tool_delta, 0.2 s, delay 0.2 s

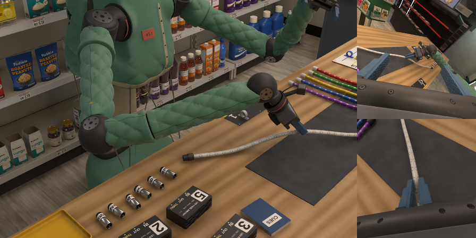R 382 767 1133, 68 73 7, 10 0 -99, 11. L 496 519 1505, -21 16 -96, -92 -37 14, 110. Camera 828, 0 54 84, 100 0 0

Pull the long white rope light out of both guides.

R478498531499498500489 L500500500500500500500
